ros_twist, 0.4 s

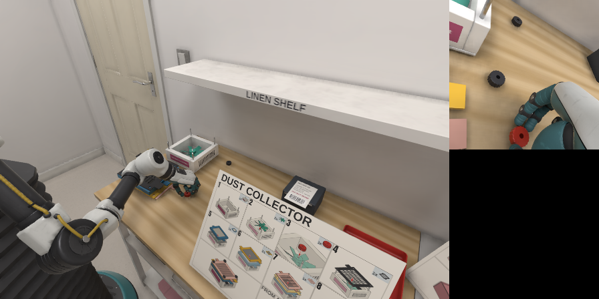R 373 -467 19, 0 0 -100, 64 -77 0, 23, tips 15 28 124, 24 66 125, 6 67 124, -10 40 66, -22 39 59. Base. Camera -220 -768 647, 81 20 -55, 23 -97 -1

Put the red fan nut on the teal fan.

twist: {linear: {x: 0.000, y: 0.000, z: 0.000}, angular: {x: 0.00, y: 0.00, z: 0.00}}
gripper: {position: 0.003}
thumb: {thumb_x: 0.005, thumb_y: 0.041, thumb_z: -0.014}
index: {index_x: -0.002, index_y: -0.022, index_z: -0.007}
middle: {middle_x: 0.000, middle_y: -0.018, middle_z: -0.009}
ring: {ring_x: 0.000, ring_y: 0.000, ring_z: -0.007}
little: {little_x: 0.000, little_y: -0.001, little_z: -0.006}
cmd_vel: {linear: {x: 0.000, y: 0.000}, angular: {z: 0.000}}
